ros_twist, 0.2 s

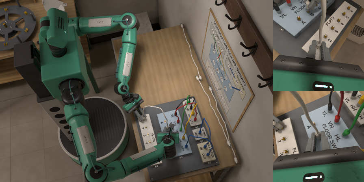R 515 -430 53, 19 73 -66, 97 -26 -1, 14. L 399 -325 56, 38 -66 -65, -86 -50 0, 14. Base. Camera 339 -1004 1542, 4 50 -87, 97 -22 -9

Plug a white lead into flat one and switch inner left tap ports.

right_twist: {linear: {x: -0.001, y: 0.000, z: -0.018}, angular: {x: 0.00, y: 0.00, z: 0.00}}
right_gripper: {position: 0.000}
left_twist: {linear: {x: -0.001, y: 0.001, z: -0.026}, angular: {x: 0.00, y: 0.00, z: 0.00}}
left_gripper: {position: 0.000}
cmd_vel: {linear: {x: 0.000, y: 0.000}, angular: {z: 0.00}}
